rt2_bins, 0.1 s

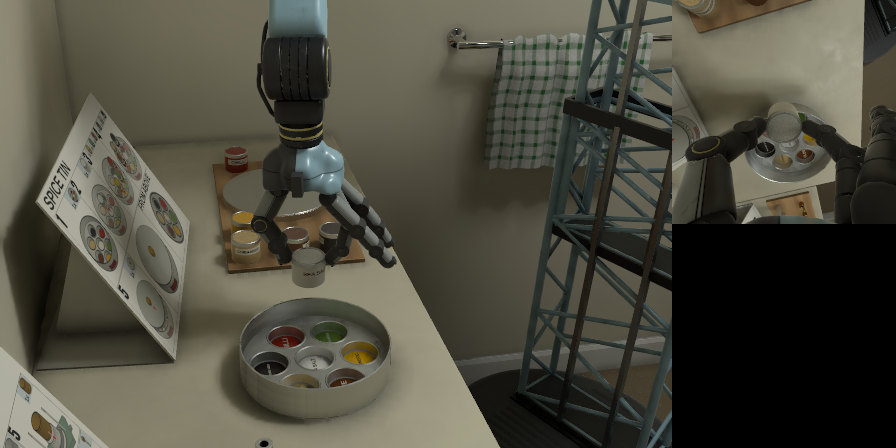R 641 -96 129, -4 3 -100, -72 70 5, 46, tips 0 -36 176, 30 114 165, 0 34 178, -30 118 163. Camera 1235 704 711, -55 -69 -47, -78 62 2

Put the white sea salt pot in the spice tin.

0 138 143 126 128 128 131 203 128 128 128 128 128 128 128 128 128 128 128 128
